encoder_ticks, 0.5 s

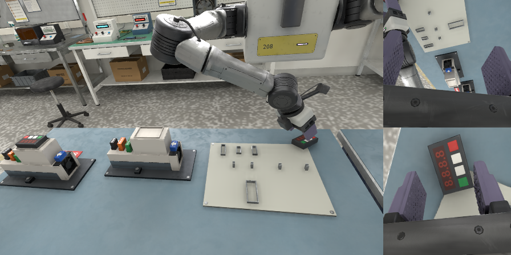R joints 97 24 -118 114 -75 37 -46, 395 13 56, -19 47 -86, 85 52 10, 58. L joints 114 16 -94 67 112 -97 117, 598 60 372, 3 -8 -100, 90 -43 6, 94. Torso joints 266. Base. Camera 959 -200 476, -79 -19 -58, -16 98 -11
3155,2320,703,3343,1193,2470,1522,58,3349,2230,978,2811,3326,946,3382,94,266,0,0,2048

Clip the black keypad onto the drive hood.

3120,2288,733,3303,1233,2520,1408,58,3349,2230,978,2812,3326,946,3382,94,266,0,0,2048
